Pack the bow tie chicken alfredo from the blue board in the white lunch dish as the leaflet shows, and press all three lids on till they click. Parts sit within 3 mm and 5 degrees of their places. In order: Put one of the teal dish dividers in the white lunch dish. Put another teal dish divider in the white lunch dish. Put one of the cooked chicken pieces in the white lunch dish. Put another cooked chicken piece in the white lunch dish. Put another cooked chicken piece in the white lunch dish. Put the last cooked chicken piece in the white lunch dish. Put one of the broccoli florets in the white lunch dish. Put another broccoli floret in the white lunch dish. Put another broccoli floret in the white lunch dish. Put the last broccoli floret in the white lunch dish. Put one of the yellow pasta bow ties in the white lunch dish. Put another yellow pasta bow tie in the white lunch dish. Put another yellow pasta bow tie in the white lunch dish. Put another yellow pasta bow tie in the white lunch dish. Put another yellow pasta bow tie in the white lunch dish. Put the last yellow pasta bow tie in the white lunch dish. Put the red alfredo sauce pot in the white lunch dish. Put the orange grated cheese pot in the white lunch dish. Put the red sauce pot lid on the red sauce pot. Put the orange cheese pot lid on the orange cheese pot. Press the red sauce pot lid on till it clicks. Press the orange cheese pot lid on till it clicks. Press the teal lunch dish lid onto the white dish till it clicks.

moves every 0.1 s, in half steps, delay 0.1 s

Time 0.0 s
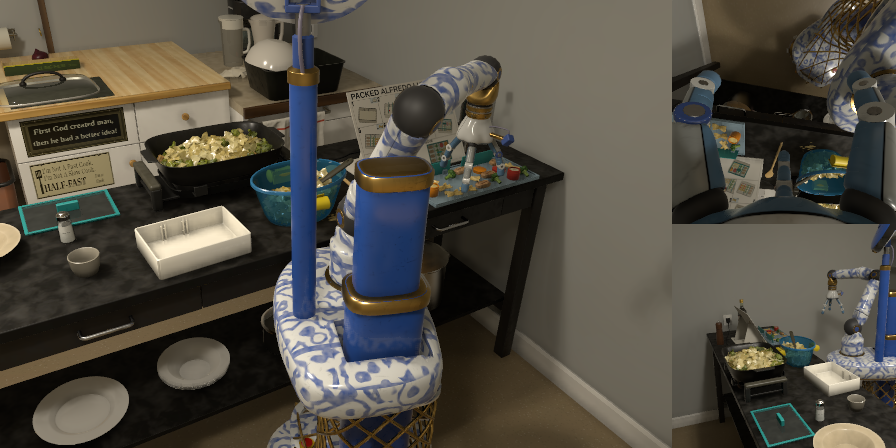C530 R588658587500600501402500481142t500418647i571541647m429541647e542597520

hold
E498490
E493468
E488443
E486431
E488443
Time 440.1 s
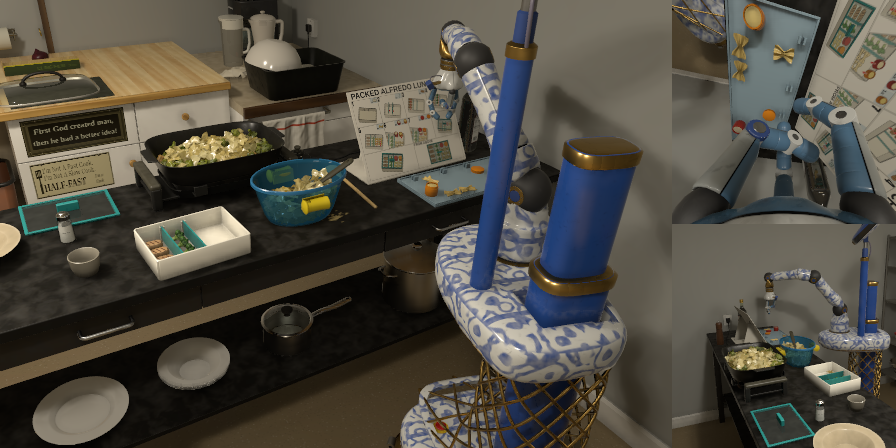C530 R605661703500600500482500598031t500529603i518510646m482510647e599599622

B502462471
B502469476
B502476482
B501484488
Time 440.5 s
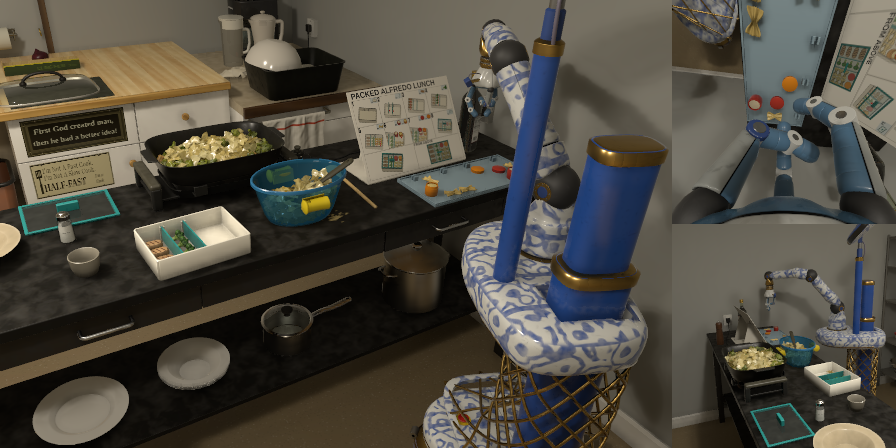C530 R627661708500600500489500599031t500529603i518510646m482510647e617599627

B500491494
hold
hold
hold
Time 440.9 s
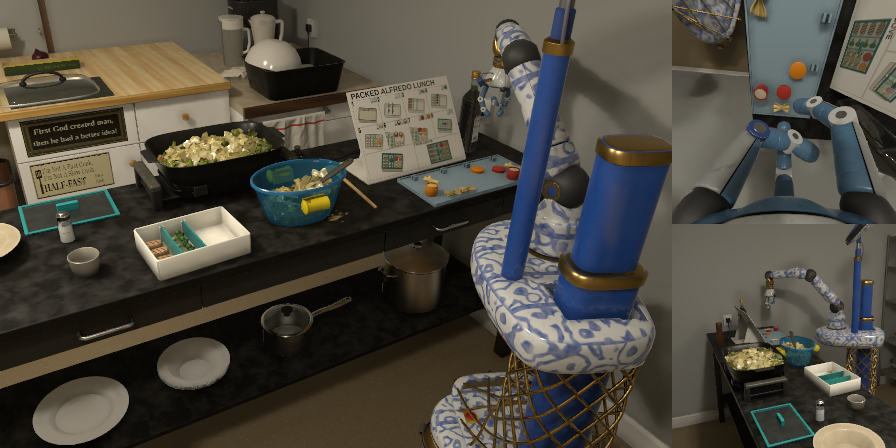C530 R632661708500600500491500600031t500529603i518510646m482510647e620599628

hold
hold
R502502500500504500500
R509514505500522500500
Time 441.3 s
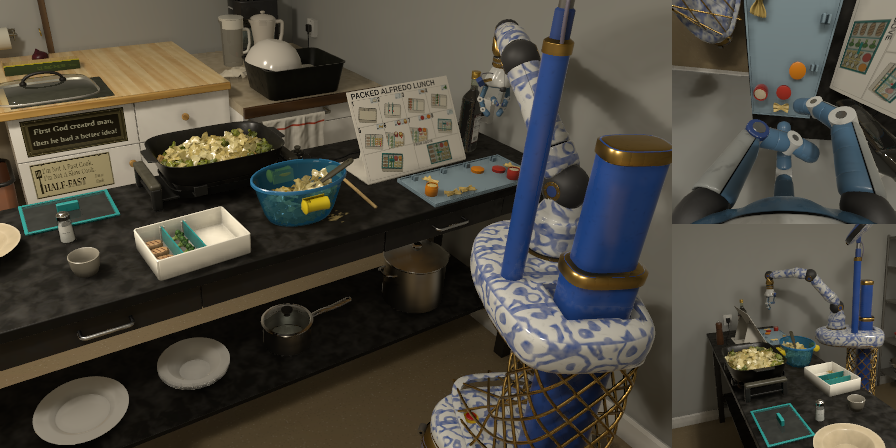C530 R632661708500600500491500600031t500529603i518510646m482510647e620599628

R518528511502544500500
R525536514502562500500
R524536512502568500500
R522532513504572497500
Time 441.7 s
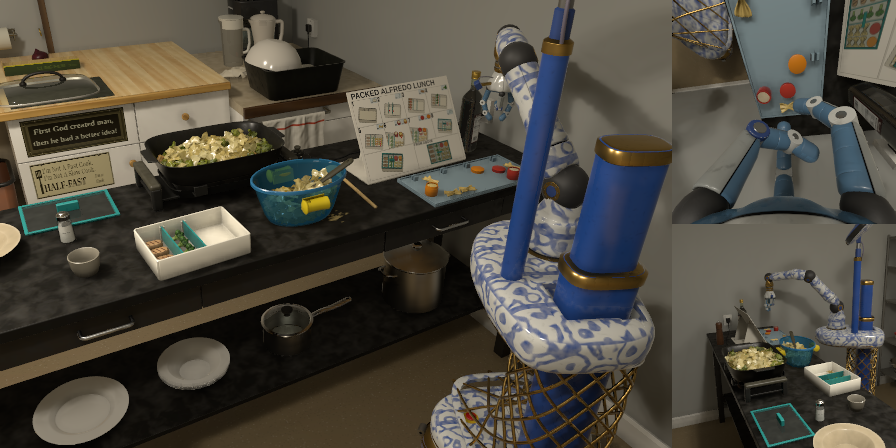C530 R636667710500600501525499597031t500529603i518510646m482510647e619602631

R520530513504572497500
R520530511502572498500e482526517
R518530511502570498500
R516528512502570498500
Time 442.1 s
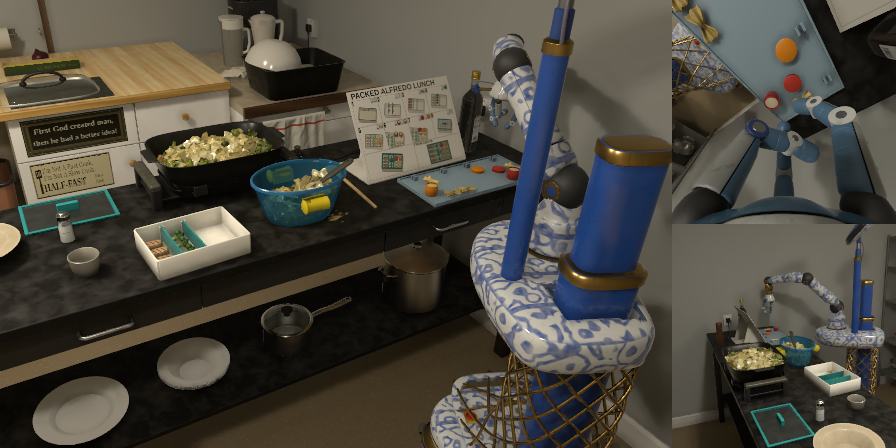C530 R640674713502600501571498571031t500529603i518510646m482510647e616607635

R518526509502572498500
R520526509501572496500
R518528511501572496500
R518528511501572496500
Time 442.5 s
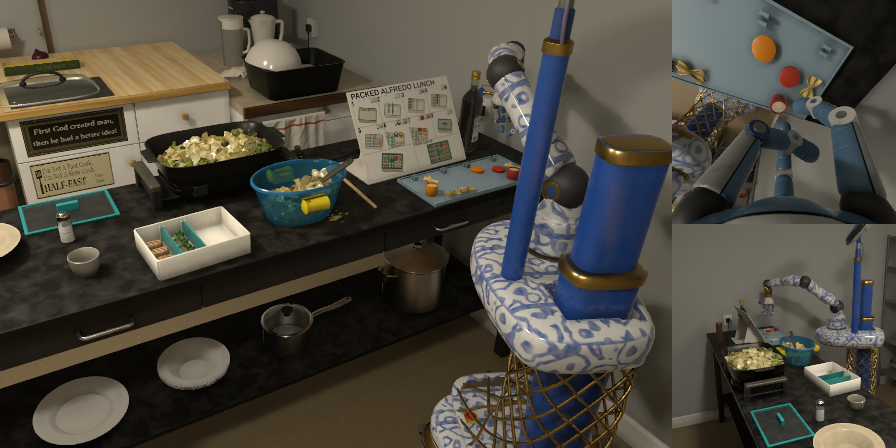C530 R644680715505600500597495526031t500529603i518510646m482510647e614613639

R518528511502572498500e494536523
R518528511502570498500
R518528513499572496500
R520530511499572496500
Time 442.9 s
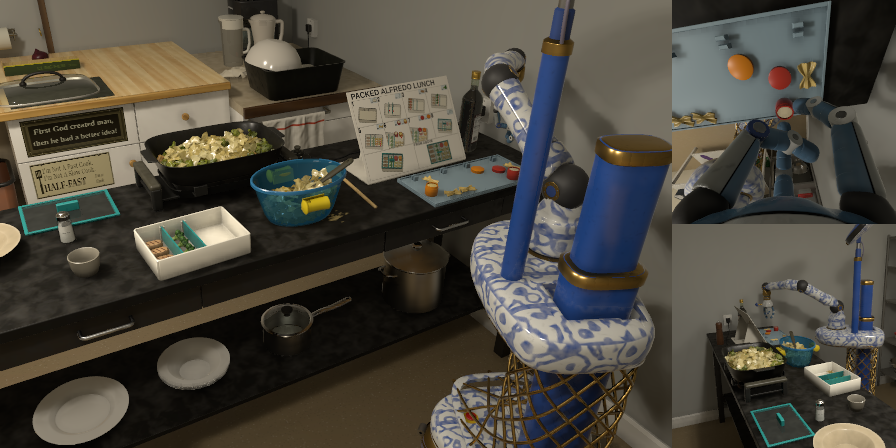C530 R648686718506600498596494474031t500529603i518510646m482510647e614621644

R522532513500572498500
R522534513500570498500
R525534514500568498500
R520530513500554498500
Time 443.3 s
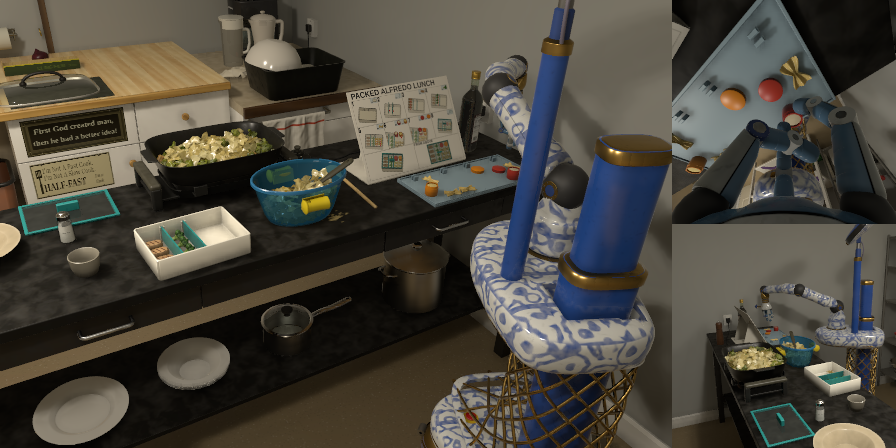C530 R652693721505600494570492429031t500529603i518510646m482510647e618628650

R515522508500536498500
R509512505500518500500
hold
hold
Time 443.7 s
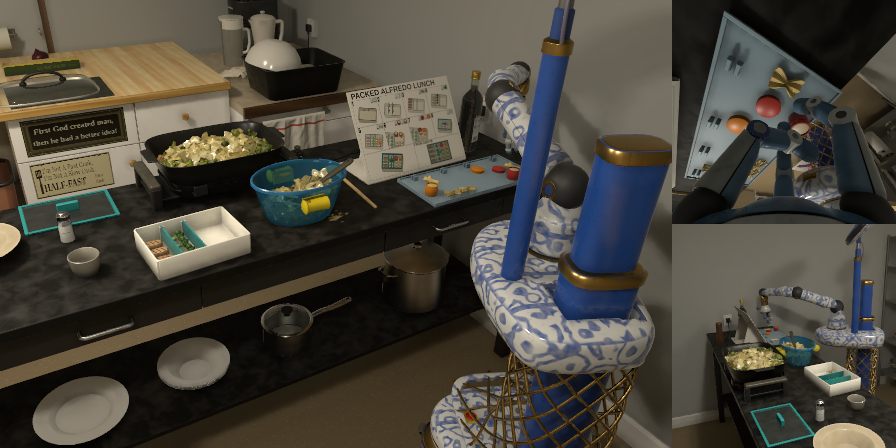C530 R655697722504600492552491415031t500529603i518510646m482510647e621631652

R500500500502500500500
R500500500
hold
hold
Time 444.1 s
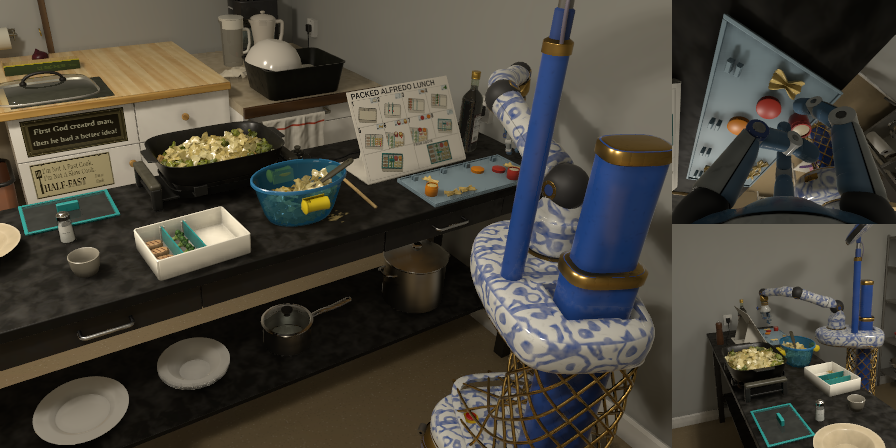C530 R655697722504600493552492415031t500529603i518510646m482510647e620631652

hold
hold
R502498500
Re496508503
hold
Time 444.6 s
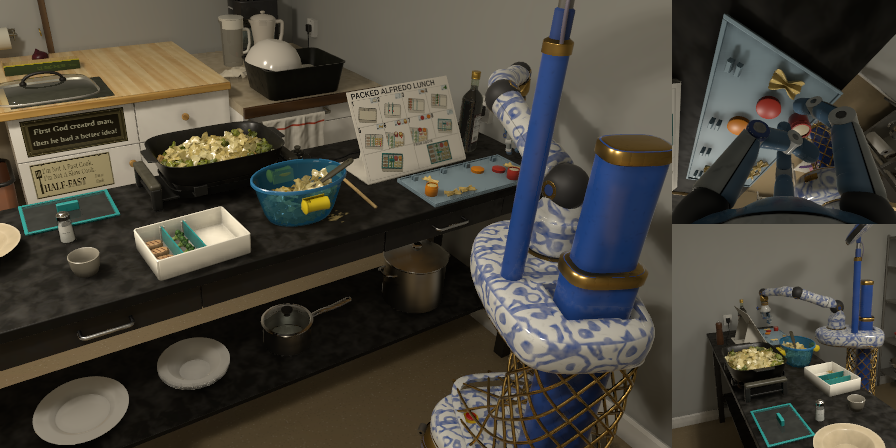C530 R655697722504600493552492415031t500529603i518510646m482510647e620631652

hold
hold
R506524509
R511550517500498500500t500500499
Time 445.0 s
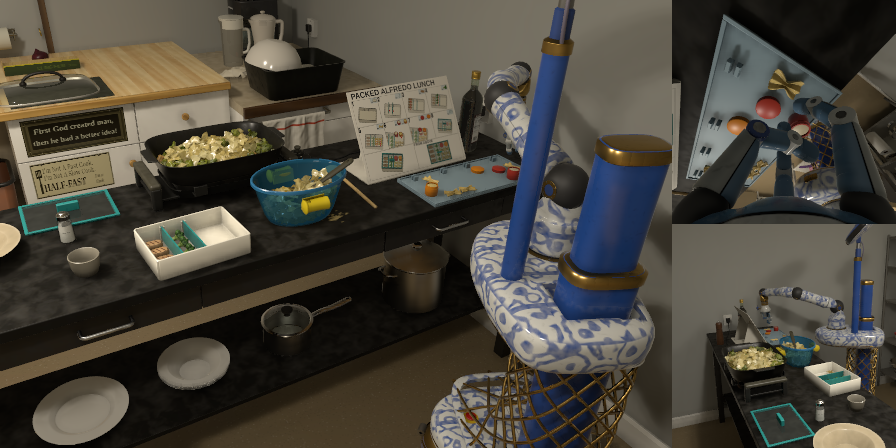C530 R655697722504600493552492415031t500529603i518510646m482510647e620633653

R513560516
R505552507
R500536502
R500522500
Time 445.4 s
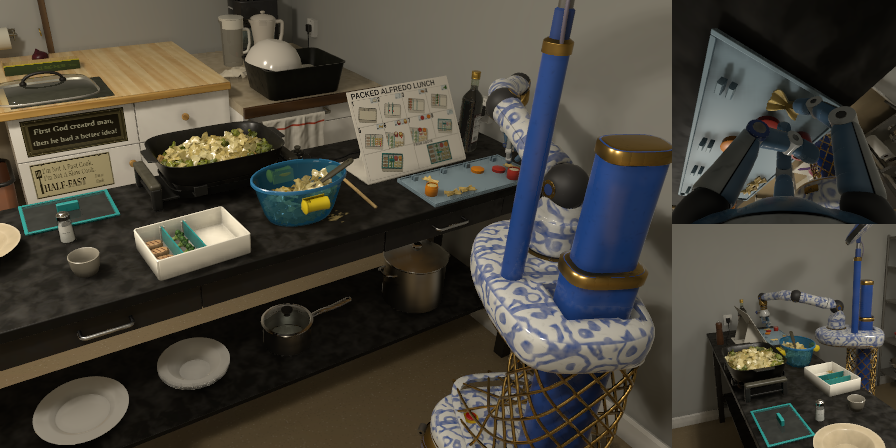C530 R657709725504600492552491415031t500529602i518510646m482510647e622639655

R500514500
R500510500500500498500
R500506500
hold
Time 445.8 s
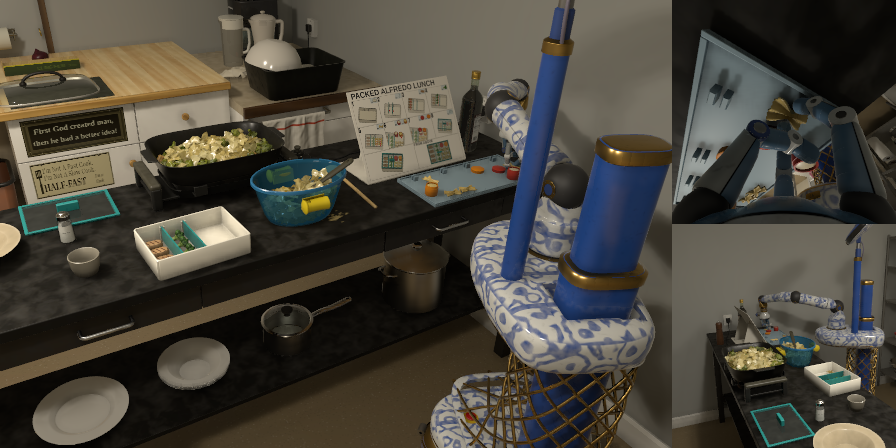C530 R657712725505600492552491415031t500529602i518510646m482510647e622640656

Ri500501500
Rt500500501
hold
Rm500501500
hold
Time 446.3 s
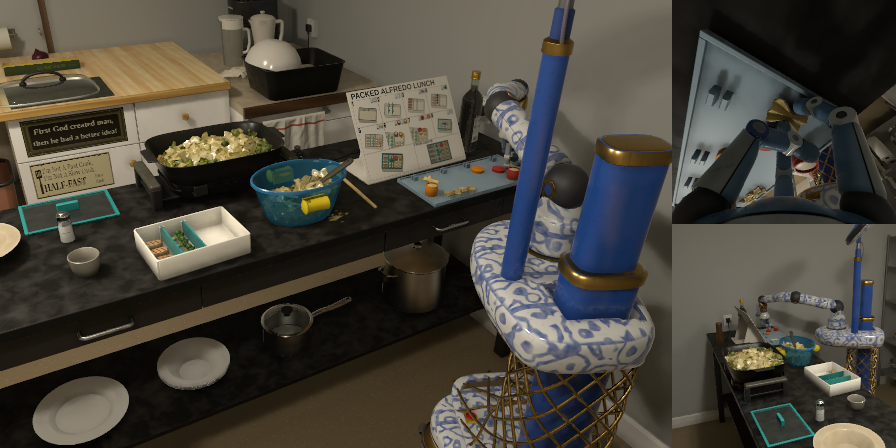C530 R657712725505600492552491415031t500529603i518511646m482511646e622640656

Rt500500499m500501501
Ri497498500m503499500
hold
Rm503499500
Rt500500501i497498500m503498500
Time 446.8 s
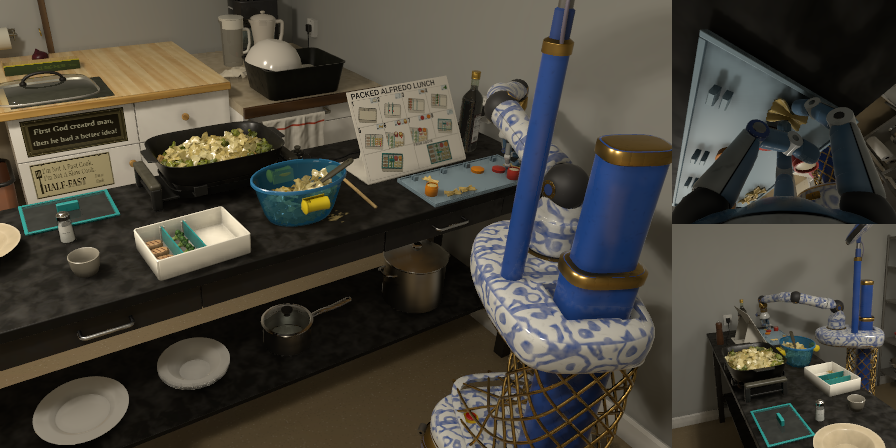C530 R657712725505600492552491415028t500529602i516509646m484510647e622640656

hold
Ri498498500m502497500
Rt500500499i498498500m502497500
Ri497498500
Rm503497500
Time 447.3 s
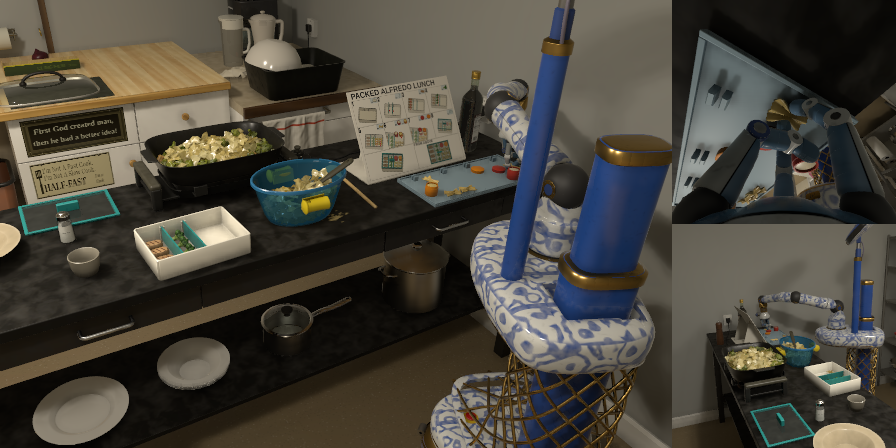C530 R657712725505600492552491415025t500529602i514508647m485508647e622640656

Rt500500501i496499499m504498499
Rm505499498
Ri496501498m505499498
Ri496502498
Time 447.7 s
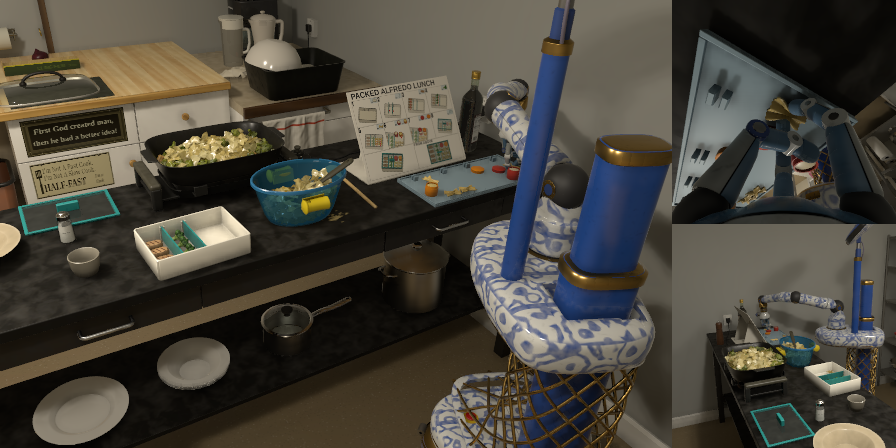C530 R657712725505600492552491415024t500529603i514507647m486507647e622640656

R500496500t500500499i497503498m505499498
R498466498i496502498
R495432495500498500500i495501498
R483410484500486502500i494499498
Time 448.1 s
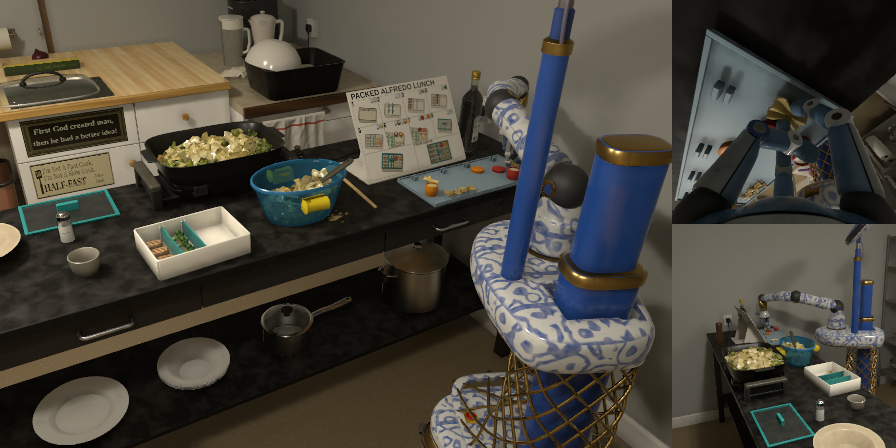C530 R657705725505600493553491416025t500529602i514509646m486507647e622636654

R472406474500476502500i495498499e471446470
R460408466500468500500i497498500m505499498
R458412462498462498500i497497500
R455412458498460500500i497497499
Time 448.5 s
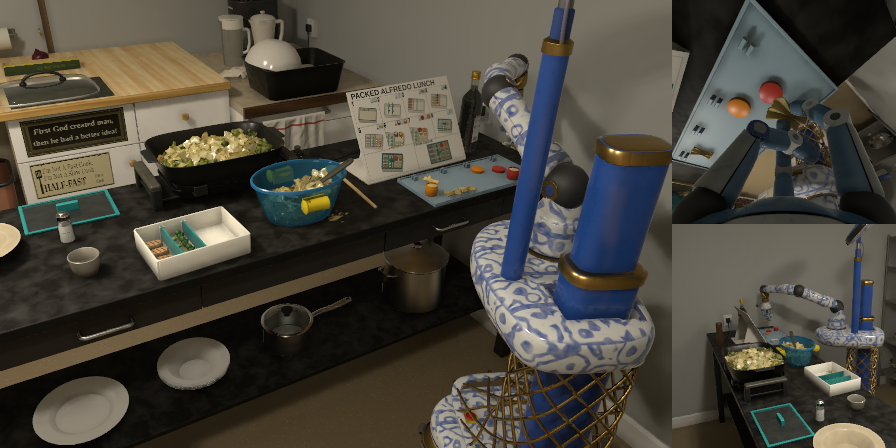C530 R649686718506600494570491429024t500529602i515508648m487507647e614623646

R455412457498460500500
R455414458498462500500
R458418462498466500500
R465434469498474500500
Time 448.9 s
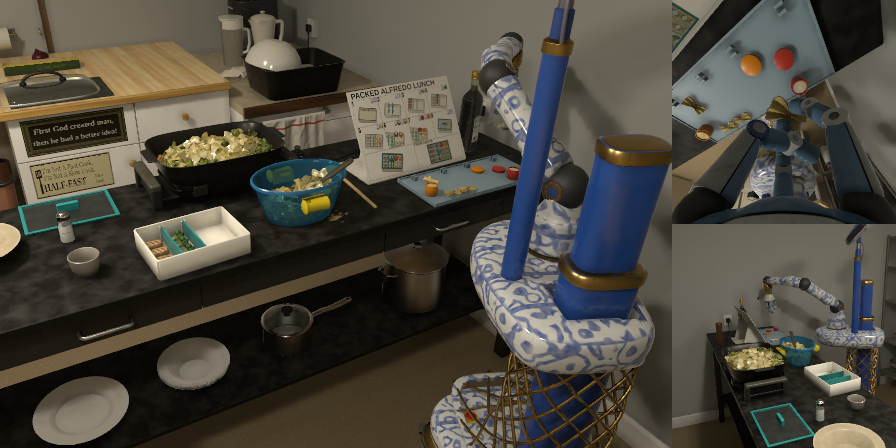C530 R640667709507600496586492450024t500529602i515506648m487507647e609611635

R474454478498484500500e488482476
R486476488
hold
hold
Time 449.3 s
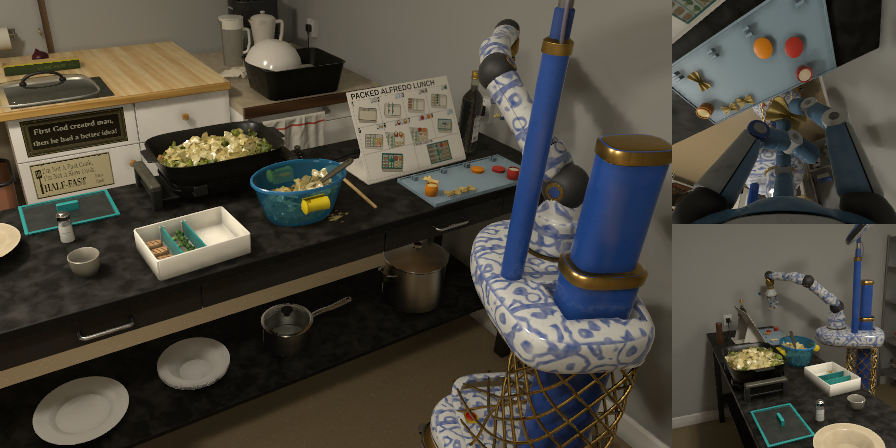C530 R637661706508600496590491457024t500529602i515506648m487507647e608608631

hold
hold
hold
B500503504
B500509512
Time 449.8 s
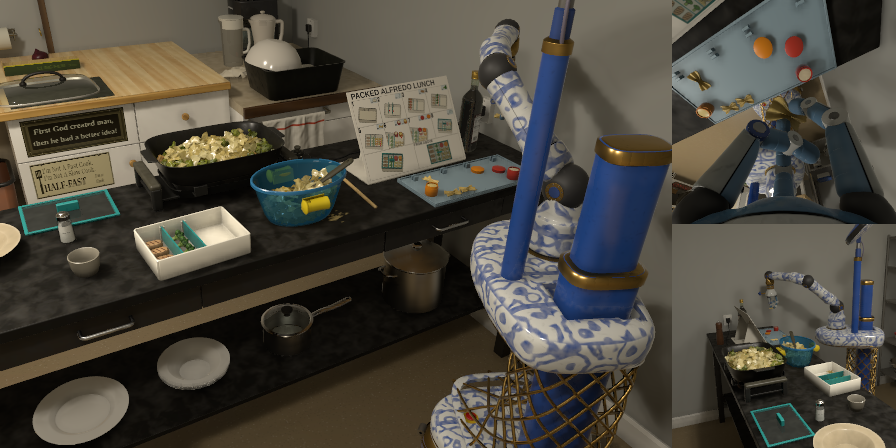C530 R636661706508600496590491457024t500529602i515506648m487507647e607608631

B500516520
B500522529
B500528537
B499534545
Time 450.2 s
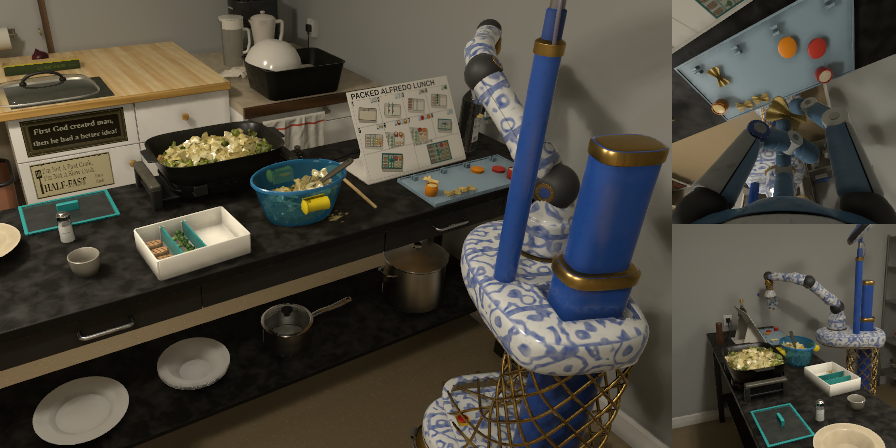C530 R616661704508600497593492464024t500529602i515506648m487507647e593608627

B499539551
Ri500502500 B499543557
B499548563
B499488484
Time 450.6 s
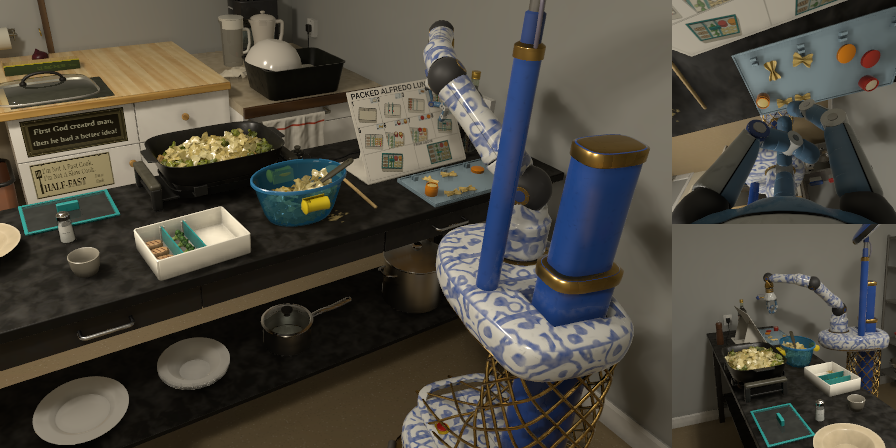C530 R575661694508600498598491480020t500529602i512507647m491506645e565608615

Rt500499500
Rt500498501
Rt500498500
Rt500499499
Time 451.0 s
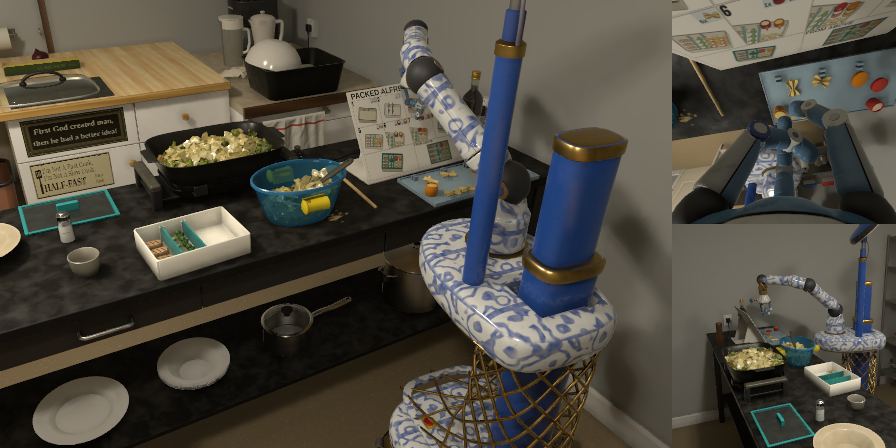C530 R579667714509599494597489479019t500527602i513508647m491506645e569609625

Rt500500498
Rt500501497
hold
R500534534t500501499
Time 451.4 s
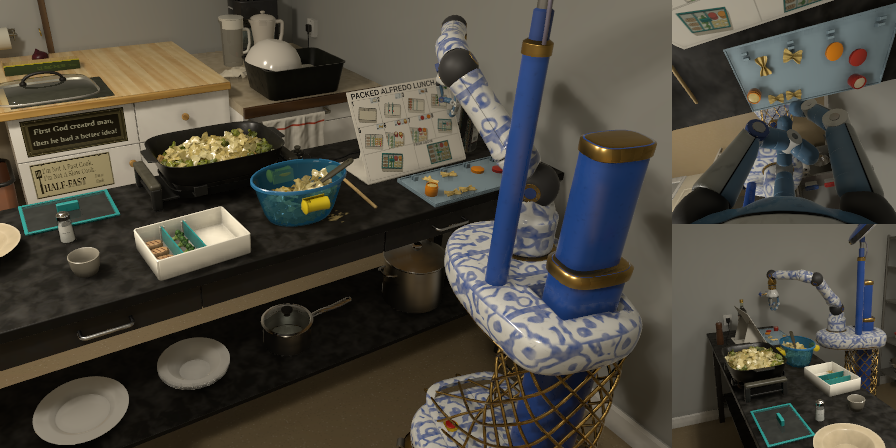C530 R600655687505600501597495475020t500527599i513508647m491506645e579604612

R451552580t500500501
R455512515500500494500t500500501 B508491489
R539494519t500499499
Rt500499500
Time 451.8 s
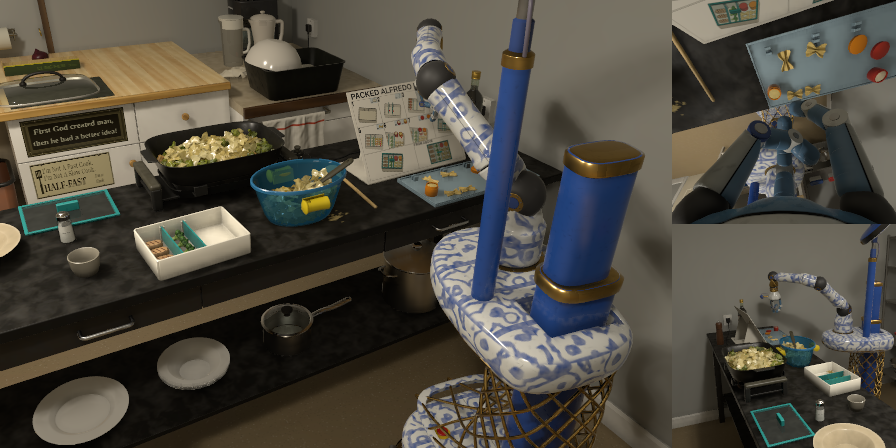C530 R578659692509600500598491480020t500527600i513508647m491506645e571609619

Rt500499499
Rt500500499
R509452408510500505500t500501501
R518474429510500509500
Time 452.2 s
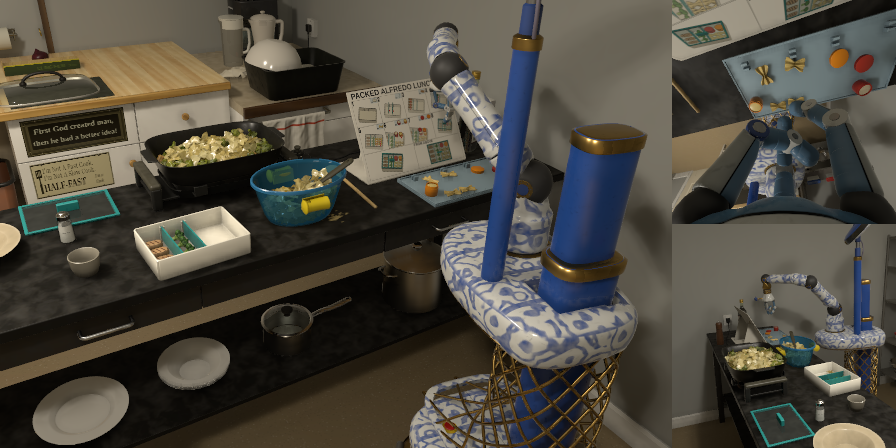C530 R594659692507600499597493477020t500527599i513508647m491506645e581603609

R508512493505500510500t500501502
R479542521500498506500t500501502
R498508478504498504500
R538506504t500500501
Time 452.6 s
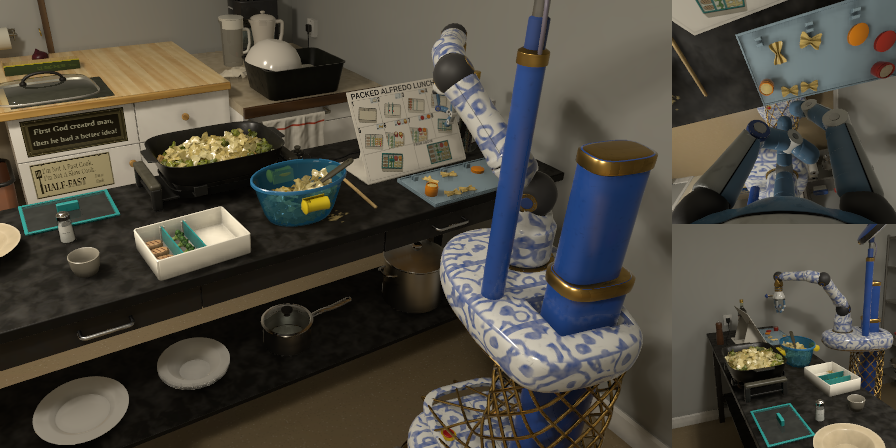C530 R591660687500600503597501476020t500528602i513508647m491506645e577600605

R504504500t500500499
hold
hold
hold
